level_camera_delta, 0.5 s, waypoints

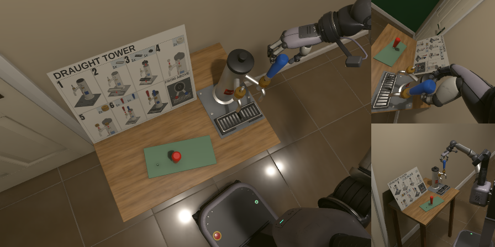R 290 527 354, 0 100 0, -99 0 14, 36, tips 12 15 104, 20 63 105, 6 64 105, -8 33 55. Base. Camera 1668, 6 95 31, 100 -7 0

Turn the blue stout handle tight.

R499500500500419501491t500505500i500495500m500495500r500500500 B500500500
